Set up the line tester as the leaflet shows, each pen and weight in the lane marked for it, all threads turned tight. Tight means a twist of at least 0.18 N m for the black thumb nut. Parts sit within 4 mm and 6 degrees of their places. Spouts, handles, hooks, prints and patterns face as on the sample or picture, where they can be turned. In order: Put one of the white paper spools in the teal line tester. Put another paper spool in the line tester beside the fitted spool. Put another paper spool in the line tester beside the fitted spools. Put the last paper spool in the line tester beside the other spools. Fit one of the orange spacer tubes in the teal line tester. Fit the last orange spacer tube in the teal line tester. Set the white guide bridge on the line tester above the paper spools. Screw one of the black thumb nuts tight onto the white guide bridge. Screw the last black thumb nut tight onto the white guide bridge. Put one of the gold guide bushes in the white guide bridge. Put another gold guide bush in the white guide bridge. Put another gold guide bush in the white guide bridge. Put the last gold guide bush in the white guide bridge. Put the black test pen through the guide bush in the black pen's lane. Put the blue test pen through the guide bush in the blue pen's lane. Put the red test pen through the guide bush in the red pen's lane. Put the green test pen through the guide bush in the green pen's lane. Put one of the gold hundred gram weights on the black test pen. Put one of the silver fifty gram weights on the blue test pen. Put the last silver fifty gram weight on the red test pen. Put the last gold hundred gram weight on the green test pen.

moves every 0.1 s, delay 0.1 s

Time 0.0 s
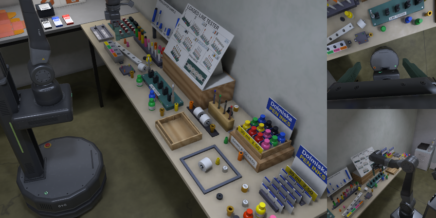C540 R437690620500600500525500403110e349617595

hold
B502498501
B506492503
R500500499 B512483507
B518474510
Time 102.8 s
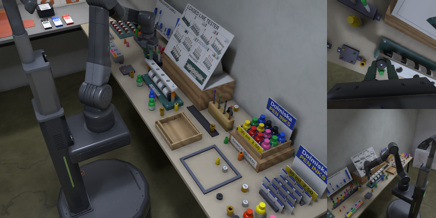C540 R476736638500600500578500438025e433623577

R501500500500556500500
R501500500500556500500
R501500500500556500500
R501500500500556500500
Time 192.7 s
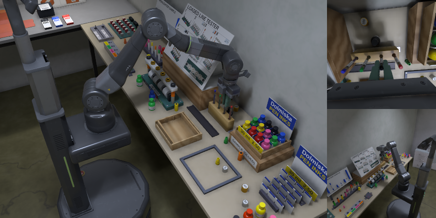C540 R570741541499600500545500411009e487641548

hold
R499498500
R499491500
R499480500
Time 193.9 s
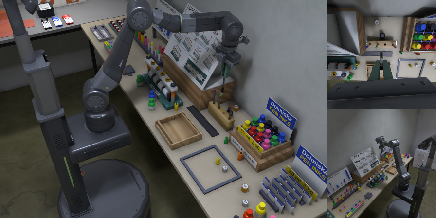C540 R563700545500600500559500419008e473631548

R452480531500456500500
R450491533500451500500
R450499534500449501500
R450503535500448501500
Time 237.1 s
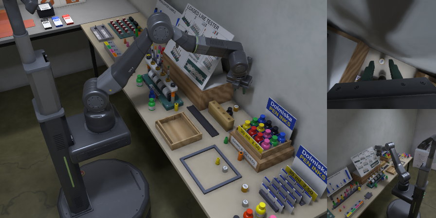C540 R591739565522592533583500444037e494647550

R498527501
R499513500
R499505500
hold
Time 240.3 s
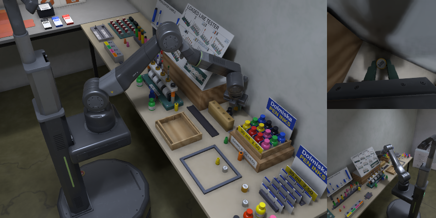C540 R591765565522591534584500445025e502657551

R491445496
R486441494
R478444490
R469449486
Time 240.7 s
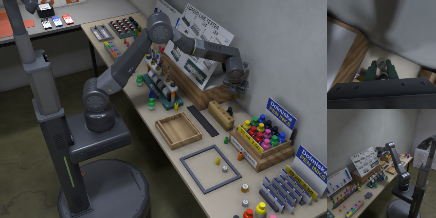C540 R586742563522591534583500445025e492646549

R460459481
R452471476500499500500
R447483476
R443491478
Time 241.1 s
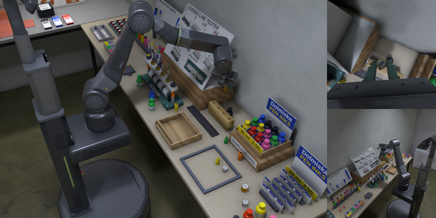C540 R569726554522591534584500445025e475632545

R441493487500501500500
R440490500500502500500
R442487514500505501500
R446484524500510501500
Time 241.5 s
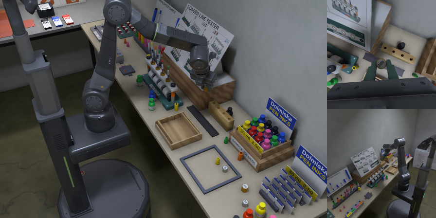C540 R544723550524591534582500443025e454622542

R451482531499515500500
R456480537500520500500
R460479540500522500500
R463479542500523500500
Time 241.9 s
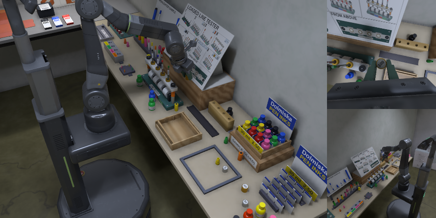C540 R524715564531591526566499425025e427617543

R466479545501524500500
R468479546501524500500
R469480546501524501500
R470480547501524501500
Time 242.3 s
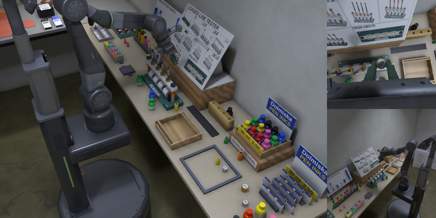C540 R509706583539591514536499407025e412616536

R470480548501524500500
R469482548501524500500
R469485549501523500500
R469488550501521501500
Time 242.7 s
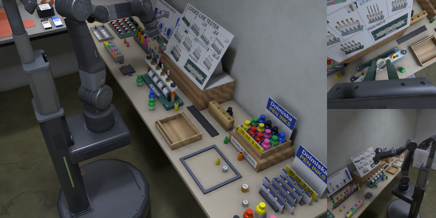C540 R496698604542591500502499400025e415616535

R470496547501517501500
R473506542500512501500
R480514531500507501500
R489519517
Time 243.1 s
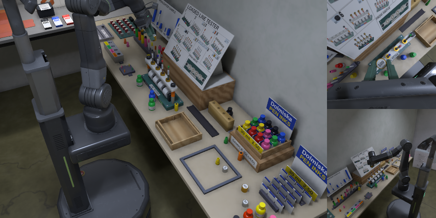C540 R483697623541591492481500402025e421616548

R496516506
hold
R500502499
hold
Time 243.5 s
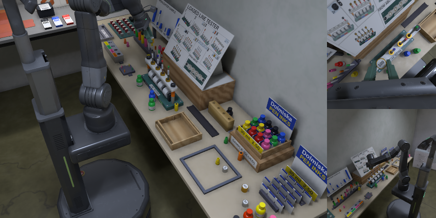C540 R481702626540591491479500402025e422617553

hold
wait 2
R502500498
hold
hold
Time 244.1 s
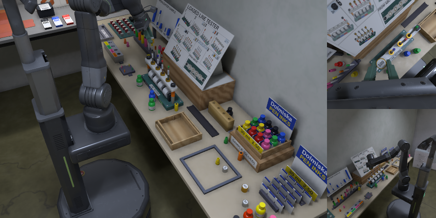C540 R482703626540591491479500402025e422617553

hold
R499508500500501500500
R499517501
R499522501
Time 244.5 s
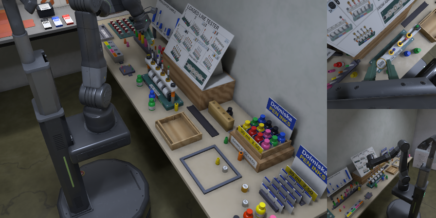C540 R482705626540591491478500402025e422617554

R499520500
R500515499
R500511499
R500508499
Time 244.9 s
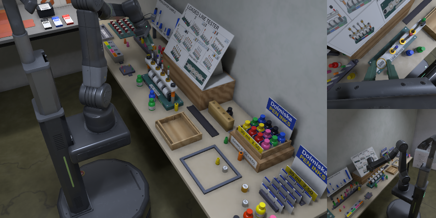C540 R482713626540591491478500402025e423618558

R500507499
R500508498
R499508498
hold
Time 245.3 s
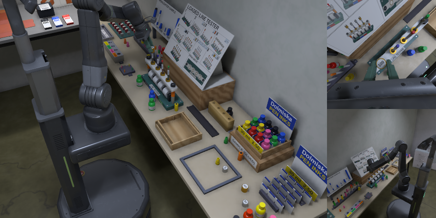C540 R482717626540591491478500402025e423618559

hold
hold
R500500499500500500510
R500500499500500500508
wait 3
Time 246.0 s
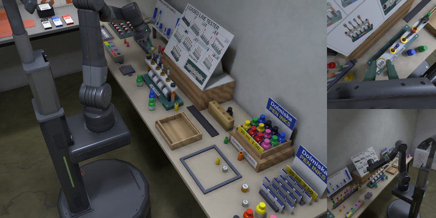C540 R481718626540591491478500402025e424618560

hold
hold
R500494499
R500486499
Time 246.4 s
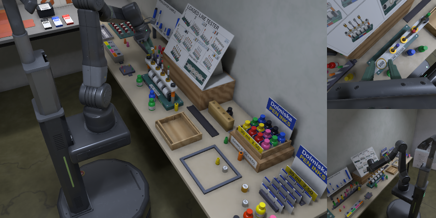C540 R481718626540591491478500402033e424618560

R502475494
R506465487
R513466474
R520476461500499501500
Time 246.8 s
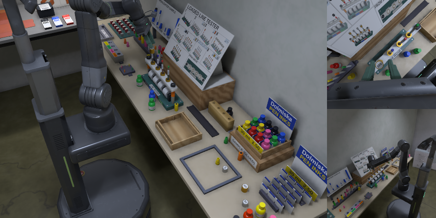C540 R483706622540591491479500402033e422617554

R525489452501498502500
R527499448501496502500
R528506446500495502500
R527511447500494503500
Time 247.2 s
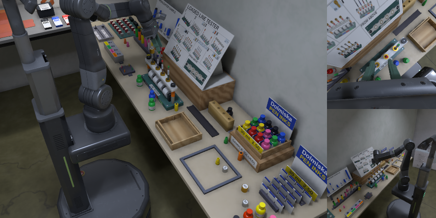C540 R494702602537593494483501401033e418616540

R526515448500493504500
R526518448500492505500
R527519448500492505500
R526520449499492505500
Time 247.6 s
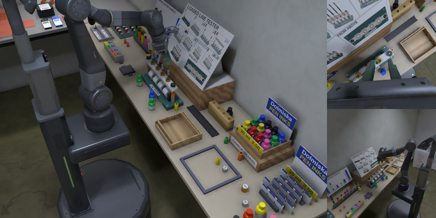C540 R504708582532595498492501400033e414616537

R526520449499492504500
R526520449499492504500
R526521449499492505500
R526521449499492505500
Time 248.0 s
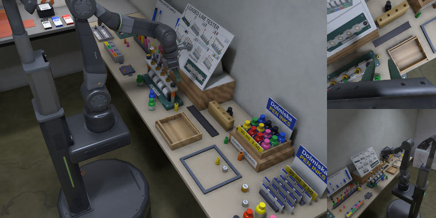C540 R516717557525597502506500400033e420616542

R526521448499492505500
R526520448499492505500
R526521448498492505500
R526521448498492504500
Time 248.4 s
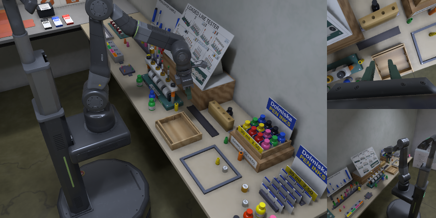C540 R527726535517598504518501402033e437618543

R526521449498492504500
R526520449498492505500
R526520449498492505500
R525520448498492505500
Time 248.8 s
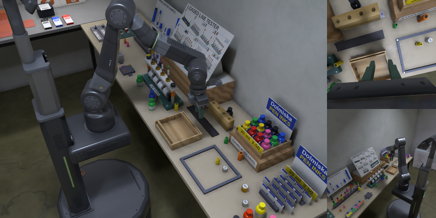C540 R538735513509599504530501404033e457623537

R524520448498492504500
R525520449498493503500
R525520449497494503500
R525519449498495503500
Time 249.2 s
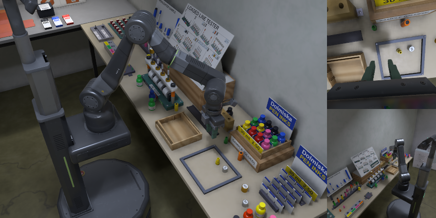C540 R550744491503600502540501408033e476634527

R524520452499497502500
R522521455499498501500
R517520466
R510516479
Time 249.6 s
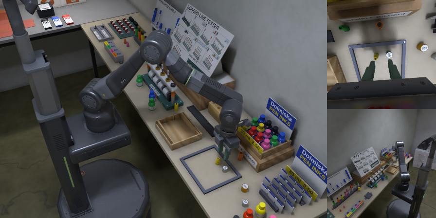C540 R559752472499600501544501410033e490648515

R504510491499500499500
R501504497
hold
hold
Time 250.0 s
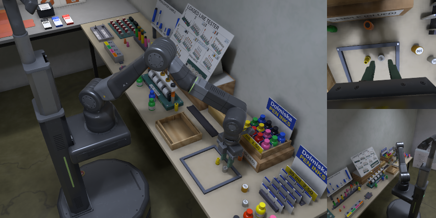C540 R562757466500600500545500410033e494653511

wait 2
R498498501
hold
R498498501
hold
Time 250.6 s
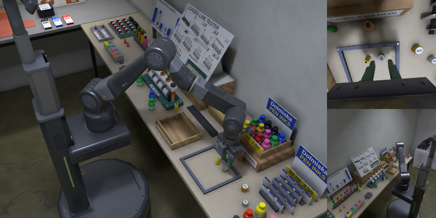C540 R562757467500600500544500410033e494653511

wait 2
R499507501
R499515501
R499521500
R500522500
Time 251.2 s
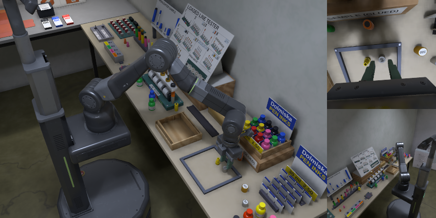C540 R562760467500600500544500410033e495654511

R499520500500499500500
R499514500
R498506500
hold
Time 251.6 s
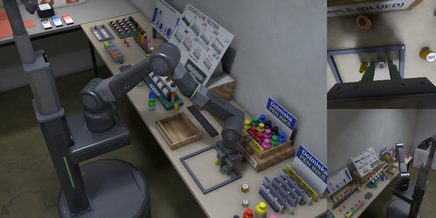C540 R562769467500600500545500411033e498658510

R499499501
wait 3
R499499500500500500481
hold
hold
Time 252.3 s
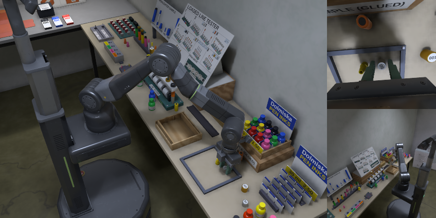C540 R562769467500600500545500411033e498658510

hold
hold
hold
R499494501
R498485502
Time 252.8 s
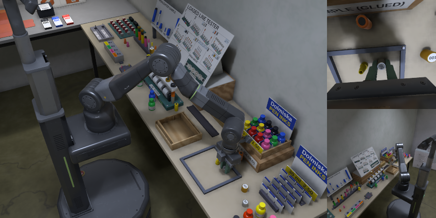C540 R562769467500600500545500411021e498658509

R495472508500501499500
R490460517500502500500
R485453528500505500500
R481455538500508500500
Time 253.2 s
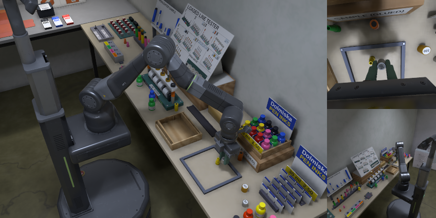C540 R559756472500600500543500410021e493651513

R477461545500512500500
R475467549501517500500
R474471551501521500500
R473473552501524501500
